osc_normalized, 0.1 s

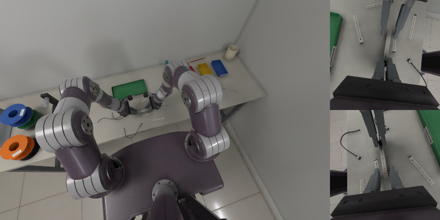R 427 -23 32, 0 59 -81, 100 -1 0, 28. L 428 70 41, -1 -50 -87, -100 0 1, 11. Camera 3 -18 849, 42 -13 -90, -29 -96 0

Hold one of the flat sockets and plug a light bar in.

[0.001, -0.037, 0.039, 0.000, 0.000, 0.000, 0.40, 0.001, 0.000, -0.019, -0.002, -0.005, 0.043, 1.00]
